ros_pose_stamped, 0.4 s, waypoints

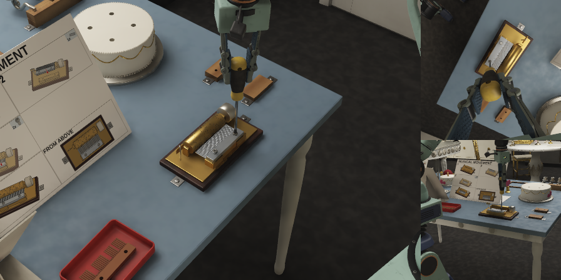R 594 -63 996, 1 0 -100, 53 85 1, 31. Base. Camera -134 626 1859, 52 -44 -73, -64 -77 1
pose: {position: {x: 0.5942, y: -0.0630, z: 0.9963}, orientation: {x: 0.275, y: 0.962, z: 0.002, w: 0.005}}
gripper: {position: 0.0307}
base: {forward: 0.0000, left: 0.0000, turn_left: 0.000}

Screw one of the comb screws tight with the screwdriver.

pose: {position: {x: 0.5862, y: -0.0680, z: 0.9932}, orientation: {x: 0.641, y: 0.767, z: 0.004, w: 0.002}}
gripper: {position: 0.0000}
base: {forward: 0.0001, left: 0.0001, turn_left: 0.000}
